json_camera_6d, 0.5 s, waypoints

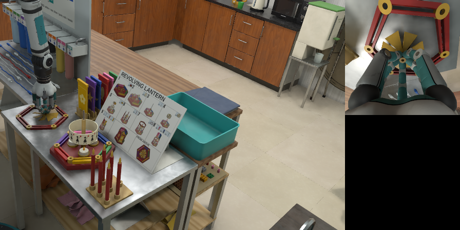R -599 -26 1613, -13 85 50, -81 -38 44, 10, tips 0 -14 146, 14 -4 146, 8 11 147, -7 9 147, -12 -4 146. Base. Camera 1715, 14 -85 -50
{"arm": {"position": [-0.599, -0.026, 1.613], "rotation": [-0.566, 0.352, -0.745, -0.813, -0.384, 0.436], "gripper": 0.010, "thumb": [0.000, -0.014, 0.146], "index": [0.014, -0.004, 0.146], "middle": [0.008, 0.011, 0.147], "ring": [-0.007, 0.009, 0.147], "little": [-0.012, -0.004, 0.146]}, "base": [0.000, 0.000, 0.000]}

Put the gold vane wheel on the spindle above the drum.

{"arm": {"position": [-0.553, -0.053, 1.554], "rotation": [-0.573, 0.347, -0.742, -0.809, -0.387, 0.444], "gripper": 0.000, "thumb": [0.000, -0.001, 0.139], "index": [-0.004, 0.002, 0.135], "middle": [-0.003, -0.004, 0.135], "ring": [0.005, -0.006, 0.135], "little": [0.005, 0.002, 0.135]}, "base": [0.000, 0.000, 0.000]}
